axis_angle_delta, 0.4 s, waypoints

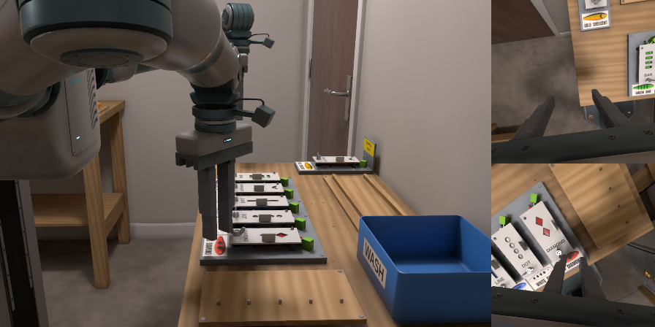R 406 -247 44, 1 0 -100, -65 -76 0, 27. L 449 324 135, 0 0 -100, 2 -100 0, 80. Base. Camera 427 -908 350, 3 96 -28, 100 -3 0

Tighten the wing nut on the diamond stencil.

right position: 1.6 2.0 -0.1; rotation: 0.04 0.03 1.00 7.1
left position: 0.0 -0.1 0.0; rotation: 0.13 -0.14 -0.98 0.6
base: 0.0 0.0 0.1
